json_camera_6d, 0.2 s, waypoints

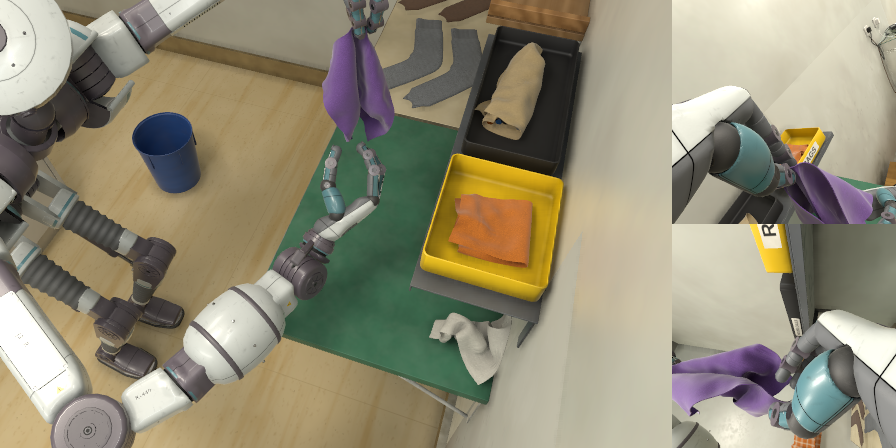R 26 -134 1074, -9 -100 -2, 99 -9 5, 28, tips 22 34 153, 30 82 155, 6 83 155. L 41 -319 894, 17 81 57, -39 -47 79, 0, tips 21 -49 154, 29 -63 155, 6 -59 154. Base. Camera 1918, -1 -56 -83
{"right": {"position": [0.026, -0.134, 1.074], "rotation": [0.047, 0.015, -0.999, 0.995, -0.091, 0.045], "gripper": 0.028, "thumb": [0.022, 0.034, 0.153], "index": [0.030, 0.082, 0.155], "middle": [0.006, 0.083, 0.155]}, "left": {"position": [0.041, -0.319, 0.894], "rotation": [-0.905, 0.357, -0.231, -0.389, -0.473, 0.790], "gripper": 0.000, "thumb": [0.021, -0.049, 0.154], "index": [0.029, -0.063, 0.155], "middle": [0.006, -0.059, 0.154]}, "base": [0.000, 0.000, 0.000]}

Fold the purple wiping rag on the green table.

{"right": {"position": [0.025, -0.145, 1.074], "rotation": [0.046, 0.014, -0.999, 0.995, -0.090, 0.044], "gripper": 0.025, "thumb": [0.022, 0.032, 0.154], "index": [0.030, 0.082, 0.154], "middle": [0.006, 0.082, 0.155]}, "left": {"position": [0.041, -0.318, 0.894], "rotation": [-0.905, 0.358, -0.231, -0.389, -0.473, 0.790], "gripper": 0.000, "thumb": [0.024, -0.077, 0.142], "index": [0.029, -0.043, 0.146], "middle": [0.007, -0.052, 0.150]}, "base": [0.000, 0.000, 0.000]}
